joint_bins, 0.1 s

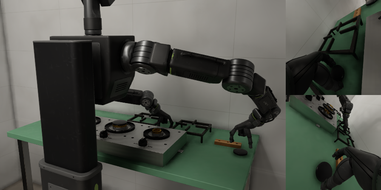R joints 59 74 -93 62 142 -61 -107, 418 -494 52, -1 0 -100, 34 94 0, 74, tips 13 -4 105, 20 82 105, 6 82 105, -8 33 55, -18 33 50. L joints 51 11 -83 79 31 -50 38, 509 -91 19, 0 0 -100, -77 64 0, 51, tips 12 -8 105, 20 -71 105, 6 -71 105, -8 -34 56, -18 -33 50. Torso joints 784. Base. Camera -734 -637 521, 86 47 -22, 48 -88 -1

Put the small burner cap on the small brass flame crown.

128 128 128 128 128 128 128 234 128 128 128 128 128 128 128 128 128 128 128 128 128 128 128 128 128 128 128 128 128 128 135 128 127 128 128 129 128 128 129 128 128 128 128 128 128 128 128 128 128 128
